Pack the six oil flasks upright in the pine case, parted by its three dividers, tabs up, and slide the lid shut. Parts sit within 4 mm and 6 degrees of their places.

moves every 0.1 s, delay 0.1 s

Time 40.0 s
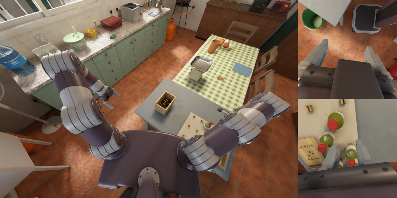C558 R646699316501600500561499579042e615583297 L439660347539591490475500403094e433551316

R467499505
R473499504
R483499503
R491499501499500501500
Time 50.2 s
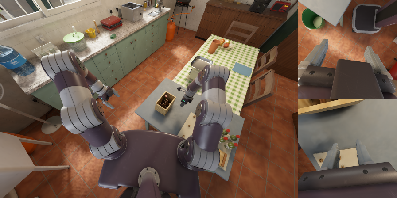C558 R579691357500600501561499580042e568573326 L439661347539591490475500403094e434551315

R540500460
R541501461
R541501461
R541500461
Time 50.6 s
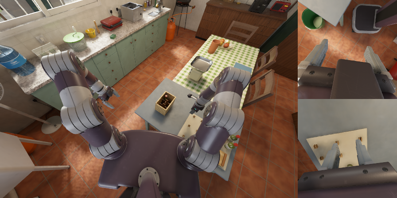C558 R596692340500600501561499580042e582570318 L439660347539591490475500403094e434551316

R540501460
R541501461
R541500461
R541500460
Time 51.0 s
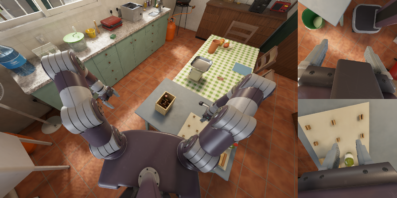C558 R614692324500600501561499580042e596569308 L439660347539591490475500403094e433551316

R540501460
R540502462
R536507466
R529512472
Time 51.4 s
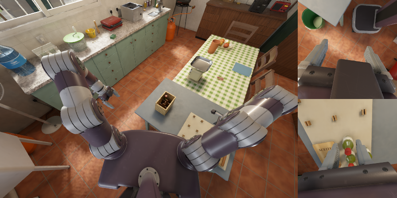C558 R631693307500600501561499580042e607571295 L439660347539591490475500403094e433551316

R518514482
R508513492
R502508497
hold
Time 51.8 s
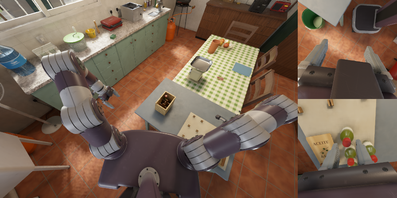C558 R637699301500600500561500580042e614577289 L439660347539591490475500403094e433551316

R499499499500500499500
hold
hold
R500499499
hold
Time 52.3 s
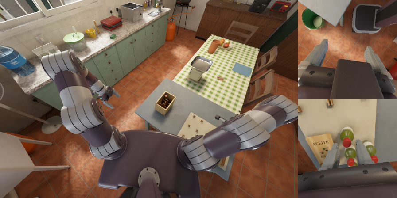C558 R637699301501600500561499580042e614577289 L439660347539591490475500403094e433551316

R499499499
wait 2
R499500499
R499506498
R499512497
R500512497
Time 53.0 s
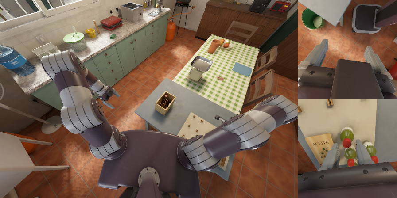C558 R637700301501600500561500580042e614578289 L439660347539591490475500403094e433551316

R500508499
hold
R499500499
hold
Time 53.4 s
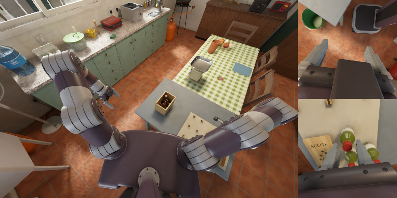C558 R637705300501600500561500580042e615582290 L439660347539591490475500403094e433551316

R499499499500501500460
R500499499500501500460
R500499499500500500473
hold
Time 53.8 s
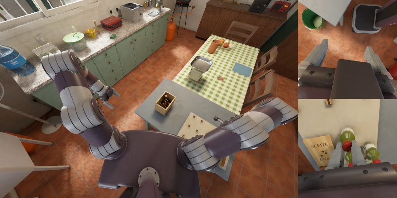C558 R637705300500600500561500579023e615582290 L439660347539591490475500403094e433551316

hold
hold
R500491499
R499482500
R496471503
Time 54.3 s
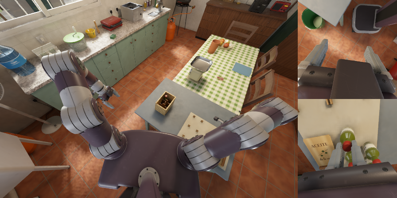C558 R637703300500600500561500579023e615581289 L439660347539591490475500403094e433551316

R491463508
R482464516
R473471524500500500500
R467478530
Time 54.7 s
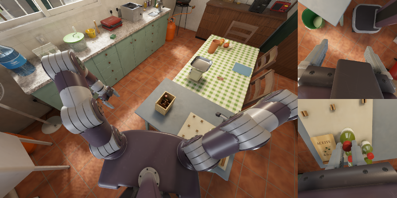C558 R633690304501600500561499579023e608569291 L439660347539592490475500403094e433551316

R464482534
R463484535
R463484535
R462483535
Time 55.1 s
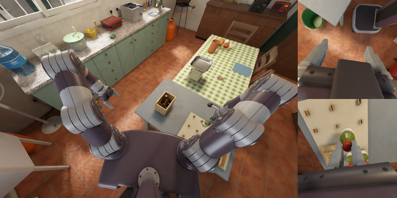C558 R619682319501600500561499579023e596561299 L439660347539591490475500403094e433551316

R462483535
R463484535
R463485535
R462486536
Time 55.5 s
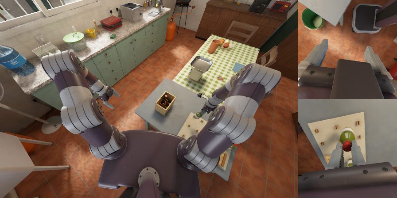C558 R603675335501600500561499579023e583557307 L439660347539591490475500403094e434551316

R462488536
R462490536
R462491537501500500500
R462493537
